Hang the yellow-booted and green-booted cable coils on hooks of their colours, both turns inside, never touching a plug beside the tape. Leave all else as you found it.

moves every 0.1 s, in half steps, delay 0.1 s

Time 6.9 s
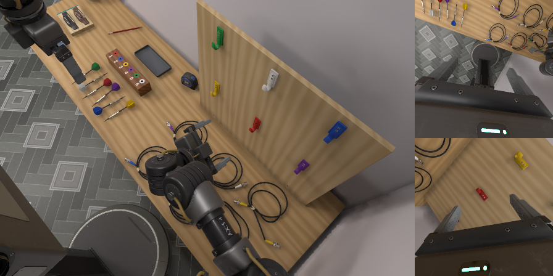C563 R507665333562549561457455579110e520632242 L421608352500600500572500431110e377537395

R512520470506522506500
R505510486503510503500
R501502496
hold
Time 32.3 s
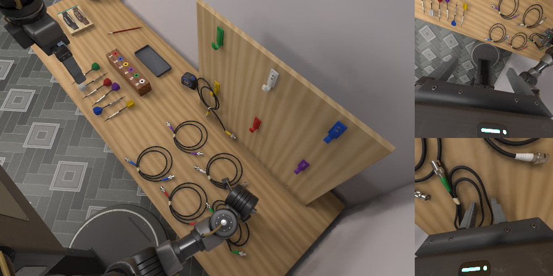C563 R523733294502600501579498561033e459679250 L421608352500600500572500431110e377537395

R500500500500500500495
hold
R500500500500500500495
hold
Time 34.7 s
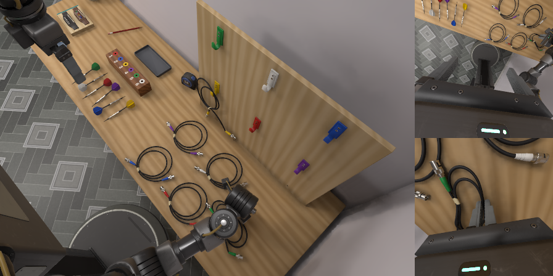C563 R523733294502600501579498562007e459679249 L421608352500600500572500431110e377537395

hold
hold
hold
hold
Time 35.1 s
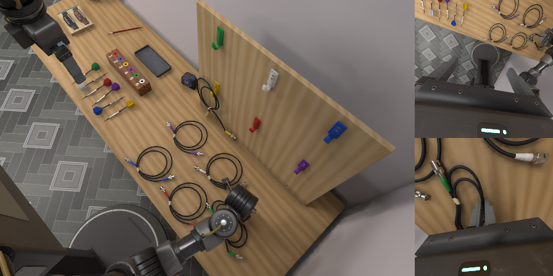C563 R523733294502600501579498562007e459679249 L421608352500600500572500431110e377537395

hold
hold
hold
hold
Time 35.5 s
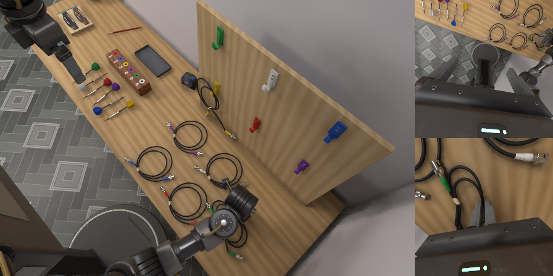C563 R523733294502600501579498562007e459679249 L421608352500600500572500431110e377537395

hold
hold
hold
hold
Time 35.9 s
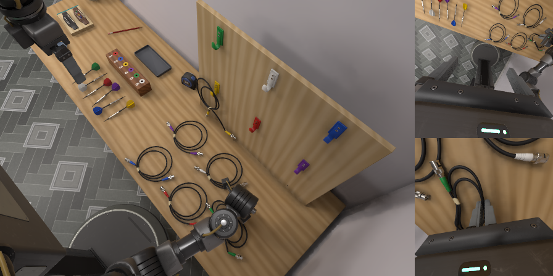C563 R523733294502600501579498562007e459679249 L421608352500600500572500431110e377537395

hold
hold
hold
R500488500503502497500
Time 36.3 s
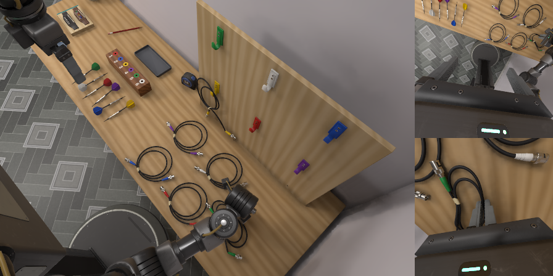C563 R523733294502600501579498562007e459679249 L421608352500600500572500431110e377537395

R500474500507504493500
R499452501511506486500
R500434503512508479500
R503414503516510471500
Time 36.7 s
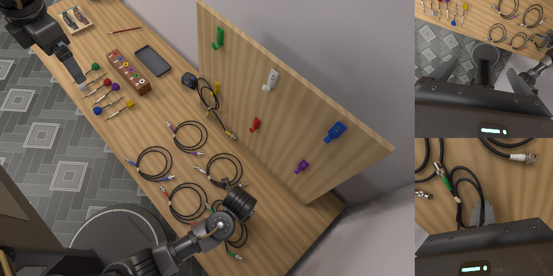C563 R523727294509599506580489559006e453681248 L421608352500600500572500431110e377537395

R503404503519510469500
R503400503522510469500
R502400507522510469500
R502400516522508469500
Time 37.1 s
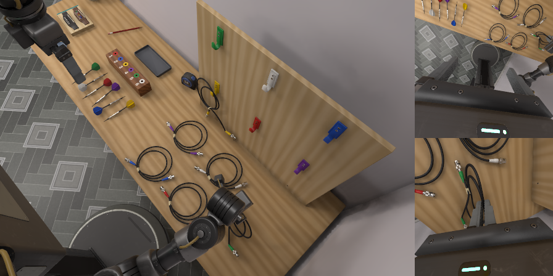C563 R524711295527595516580468551005e448682244 L421608352500600500572500431110e377537395

R502402530521504470505
R502404547519496471500
R502404561519490471500
R501408571518486473500
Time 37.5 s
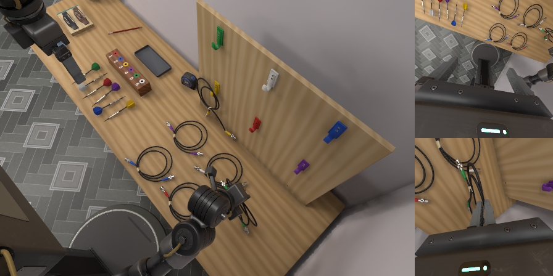C563 R524689301548582530570443543005e451682238 L421608352500600500572500431110e377537395

R498408576519486474500
R496410579518486476500
R493410579517486477500
R487416582514488480500
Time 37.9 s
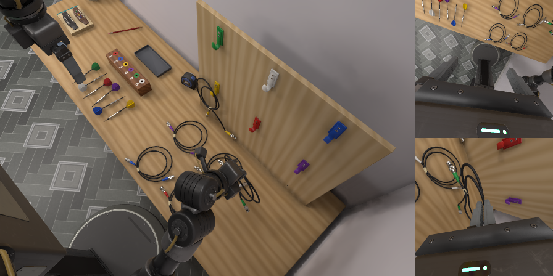C563 R523670316559568543555427540005e466678238 L421608352500600500572500431110e377537395

R477422587514490483500
R466430590513492487500
R461436590510494490500
R455436593508494491500
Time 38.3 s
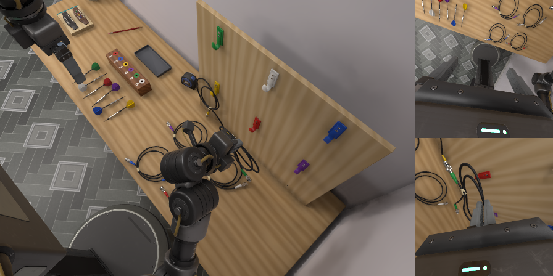C563 R518655333563557553544418537005e483670247 L421608352500600500572500431110e377537395

R456434594508494491500
R455434593507494493500
R456434591508494491500
R456434591508496491500
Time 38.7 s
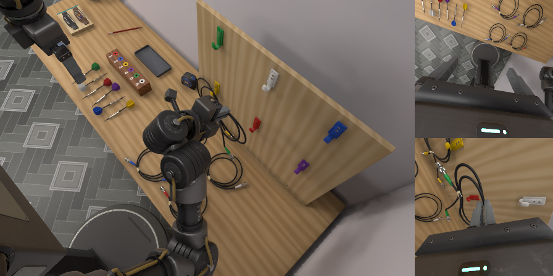C563 R511644349564552557539414534005e489662260 L421608352500600500572500431110e377537395

R458436590508496491500
R456434591508494491500
R456436588508494491500
R459440583507496493500
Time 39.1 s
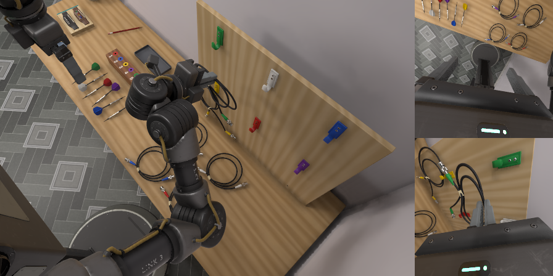C563 R502631367565544562532410530005e493649278 L421608352500600500572500431110e377537395

R464448571507496493500
R474460553
R484474534503498497500
R492488517501498499500
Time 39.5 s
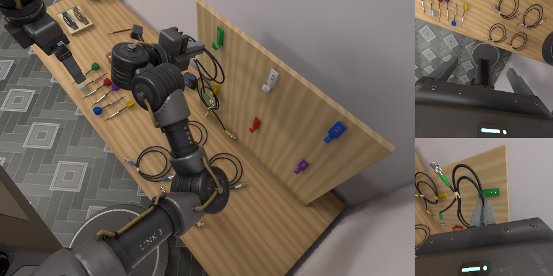C563 R495621381566538565527408527005e494636291 L421608352500600500572500431110e377537395

hold
hold
hold
hold
